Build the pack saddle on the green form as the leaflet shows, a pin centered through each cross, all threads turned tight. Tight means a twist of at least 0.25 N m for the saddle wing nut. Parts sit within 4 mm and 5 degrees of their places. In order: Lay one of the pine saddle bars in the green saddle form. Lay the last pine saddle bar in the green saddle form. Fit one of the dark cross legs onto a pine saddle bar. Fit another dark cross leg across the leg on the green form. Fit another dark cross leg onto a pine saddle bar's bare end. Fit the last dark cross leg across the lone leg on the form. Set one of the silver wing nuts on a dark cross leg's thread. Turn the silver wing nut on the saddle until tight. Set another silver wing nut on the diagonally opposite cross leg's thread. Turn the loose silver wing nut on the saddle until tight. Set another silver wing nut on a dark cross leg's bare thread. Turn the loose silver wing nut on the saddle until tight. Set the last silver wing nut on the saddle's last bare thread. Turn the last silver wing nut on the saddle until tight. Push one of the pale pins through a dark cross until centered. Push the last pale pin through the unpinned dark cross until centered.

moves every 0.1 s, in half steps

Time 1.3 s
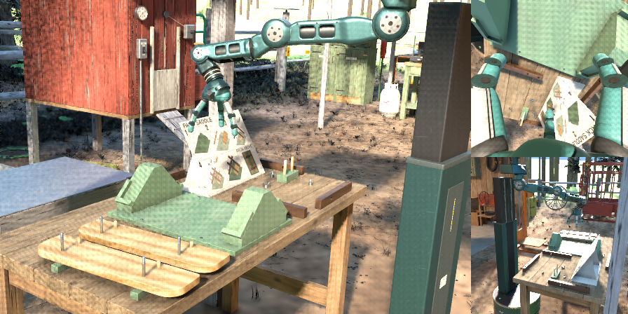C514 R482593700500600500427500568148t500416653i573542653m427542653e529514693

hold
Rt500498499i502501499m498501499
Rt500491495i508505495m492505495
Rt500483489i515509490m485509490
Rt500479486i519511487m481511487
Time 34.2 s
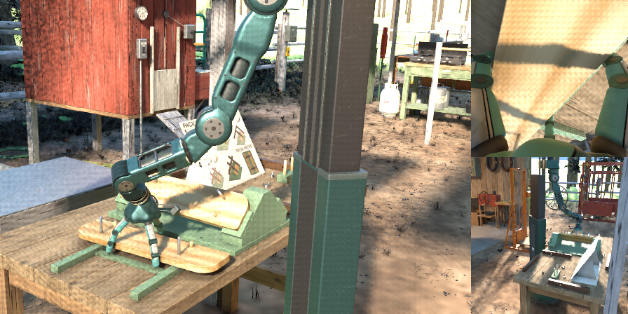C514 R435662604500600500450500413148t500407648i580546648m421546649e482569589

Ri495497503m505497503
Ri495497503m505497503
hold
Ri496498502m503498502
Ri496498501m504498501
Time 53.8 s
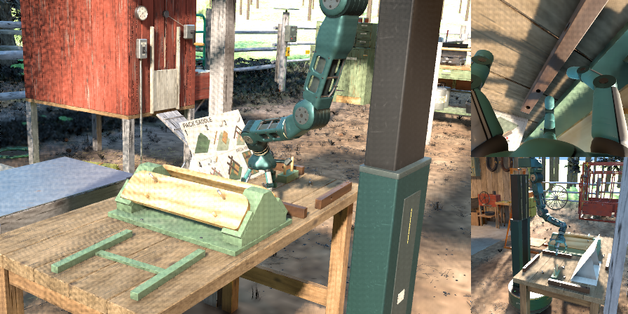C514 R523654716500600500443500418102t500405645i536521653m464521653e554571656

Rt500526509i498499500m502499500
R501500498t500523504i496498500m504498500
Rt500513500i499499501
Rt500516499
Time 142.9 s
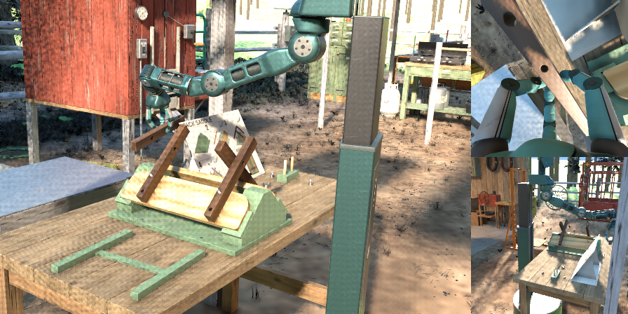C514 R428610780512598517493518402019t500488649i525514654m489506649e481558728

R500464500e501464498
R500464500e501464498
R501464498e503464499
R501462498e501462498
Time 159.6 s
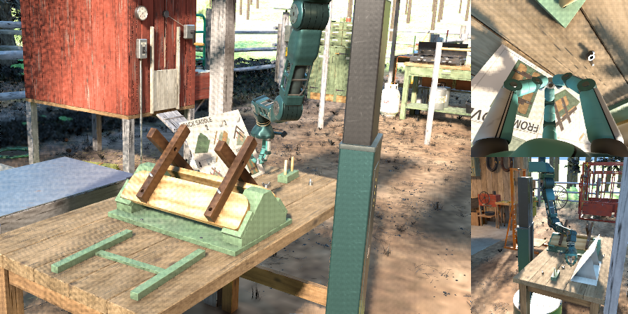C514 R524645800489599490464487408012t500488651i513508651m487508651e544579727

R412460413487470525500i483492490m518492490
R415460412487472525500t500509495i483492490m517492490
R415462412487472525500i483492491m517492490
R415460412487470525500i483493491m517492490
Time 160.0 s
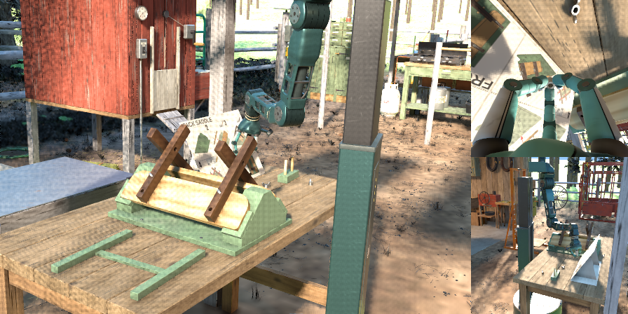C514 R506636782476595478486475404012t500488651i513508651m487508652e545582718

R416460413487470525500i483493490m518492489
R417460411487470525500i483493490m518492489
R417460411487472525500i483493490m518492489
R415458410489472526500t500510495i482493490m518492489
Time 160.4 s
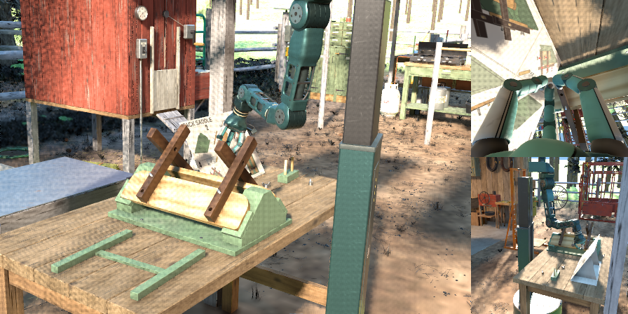C514 R491629766468589466509467406012t500488651i513508651m487508651e545583712

R416458408489472526500i482492490m519492489
R418462409489472526500i482492490m519492489
R420464408487472525500i482493490m519492489
R422470409487474525500i482493490m519492489
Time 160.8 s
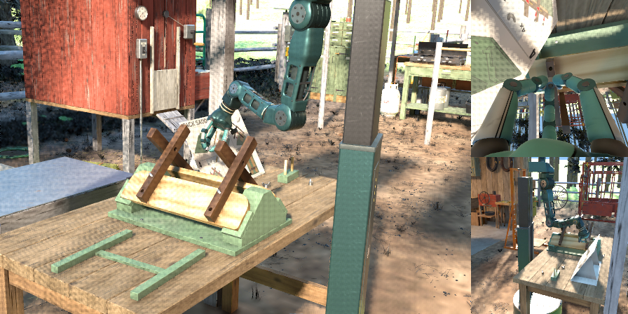C514 R472620744461578451536464414012t500488651i513507651m487508651e544583709

R427480414490476522500i482493490m519492489
R441500428492484516500i482493490m519492489
R459514447495492509500i482493490m519492489
R480516472i482493490m519492489
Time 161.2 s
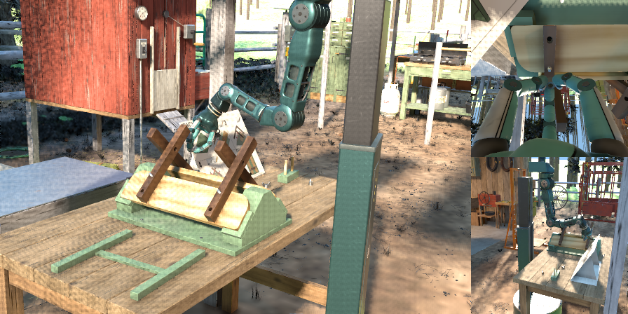C514 R460618729460571442550464421012t500488651i513507651m487508651e543584707

R493508491499500502500i482493490m519493489
Ri482493490m519493489
R501500503i481493490m519493489
Ri481493490m519493489
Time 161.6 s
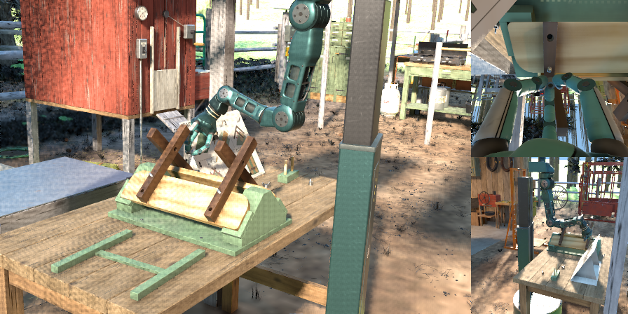C514 R459619727459571442551465421012t500488651i513507651m487508651e543584707

Ri481494490m519493489
R500502500499502497500i481494490m519493489
R499508502496508494500i481494490m519493489
R501512503491512490500i481494490m519493489
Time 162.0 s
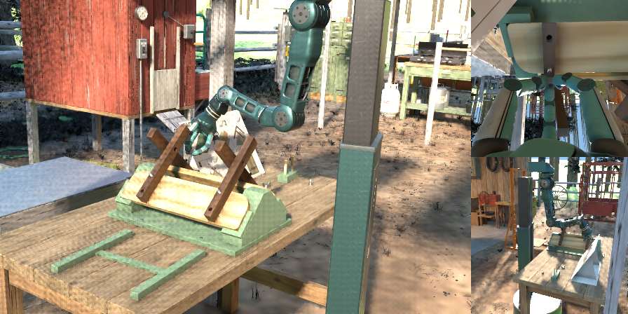C514 R459620728459571442548463421012t500488651i513508651m487508651e543584707

R501516503488516487500i481494490m519493489
R501518503488516485500i481494490m519493489
R501518503490516486500t500509495i481494490m519493489
R498514499493512489500i481494489m520493489
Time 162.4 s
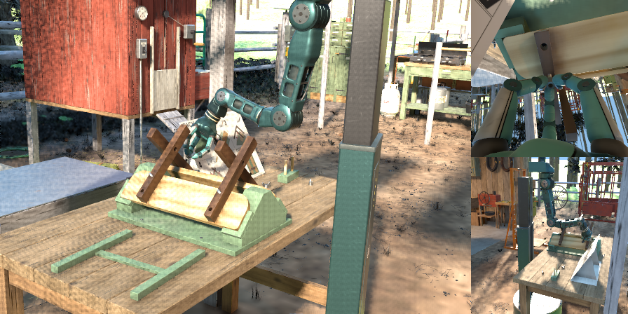C514 R460623728459570441536452420012t500488651i513508651m487508651e541583708

R494510494496508494500i481494489m520493488
R491506490i481494489m520493488
R493502491t500510495i480494489m521493488
R496500494i479493488m521492487
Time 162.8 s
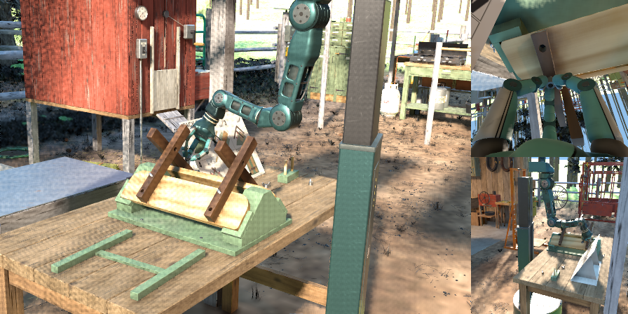C514 R458625727459569441531450419011t500488651i513507651m487508651e541583708

R495500496t500511494i479493488m522492487
R497502497i479494488m521492487
R497502497i480494489m521492488
Rt500510495i480494489m522492487
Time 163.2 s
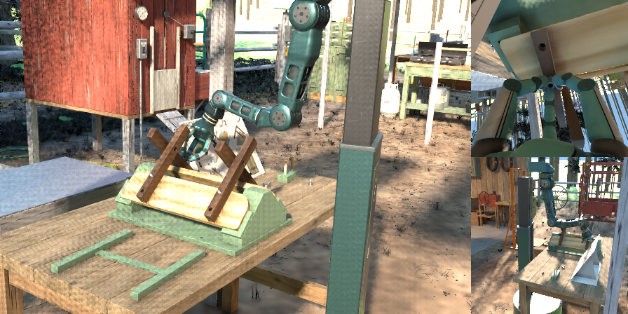C514 R458625726459569441531450419011t500488651i513507651m487508651e540583708

R501502498i479494488m522492487
R501502498i479494488m522492487
R500504500i479494488m522492487
Ri479494489m522493487
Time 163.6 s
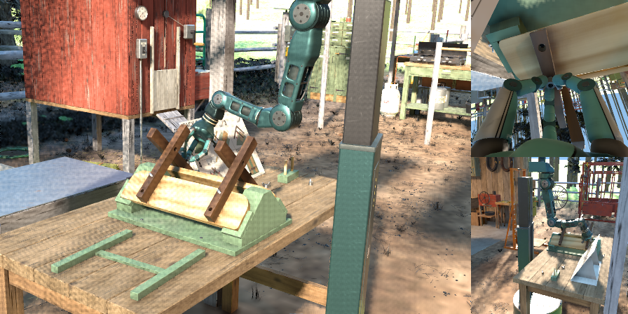C514 R458626726459569441532450419011t500488651i513507651m487508651e541583708

R497502501i479494489m522493487
R498502499i479494489m522493487
R497504497i479494489m522493487
R498504495i479494488m522493487
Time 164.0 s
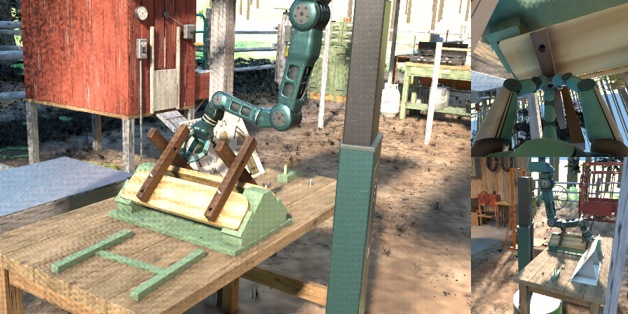C514 R457626725459569441532450419011t500488651i513507651m487508651e540583708

R498504495i480494488m522493487
R499502497496506494500i480494488m521493487
R500502500490518486500i480494489m521493488
R500502500486526480500i479494489m522493487
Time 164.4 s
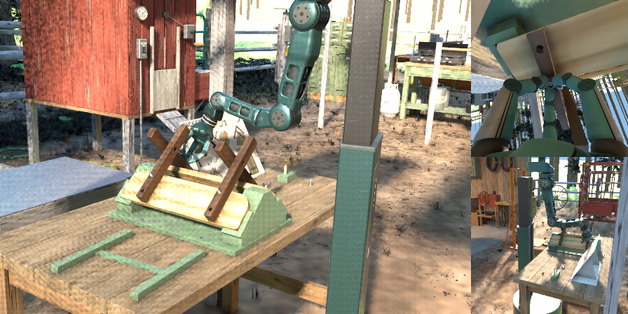C514 R457627725459569441528448420011t500488651i513507651m487508651e540583708

R500502500485528478500i478494488m523492486
R500502500488522481500i479494488m523492486
R500500500493510489500i479494488m523492486
Ri479494488m523493487
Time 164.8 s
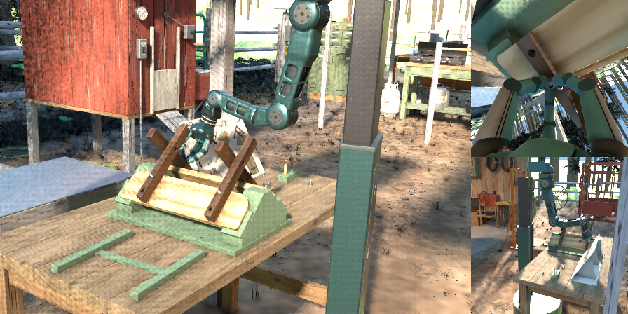C514 R457627725459570441506438422011t500488651i513507651m487508651e537582709

Ri479494488m523492486
Ri478494488m523493486
Rt500505498i489497495m512496494
Rt500501500i499500500m501500500
Rt500499500i501500500m499500500
R498502499t500498500i501501500m499501500
Rt500498499i502501499m499501499
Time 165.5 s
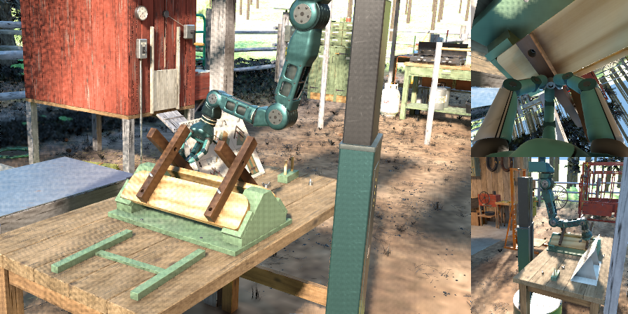C514 R457627725459569441506438422015t500487651i514508652m485509652e537582709

Rt500497500i502501500m498501500
Rt500490500i509505500m492505500
Rt500485501i515509501m488507501
Rt500487501i513507501m491505501
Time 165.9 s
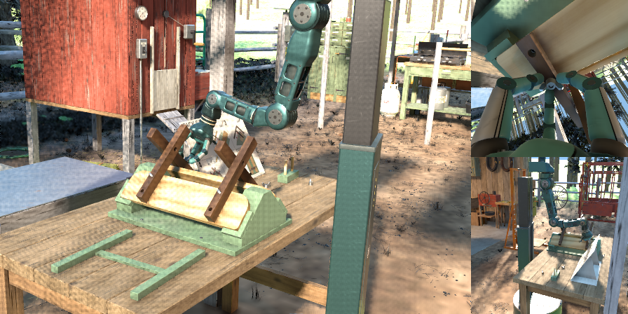C514 R457627725459569441506438422026t500480651i519511651m481511652e537582709

Rt500492501i506503501
Rt500496501
Ri499499500m499501500
hold
R502498501
R503496503
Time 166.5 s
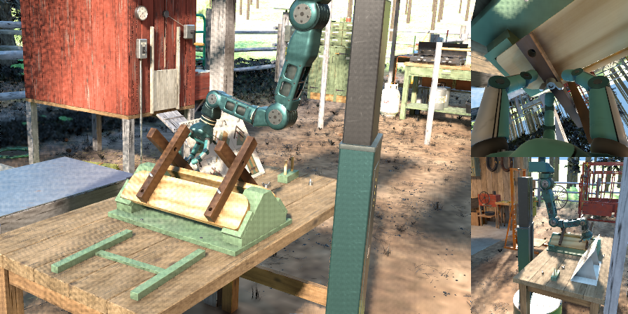C514 R457627725459570441506438422046t500469653i528516652m473515652e537582709

R504492506
R507488511
R510484514
R506476506503496503500
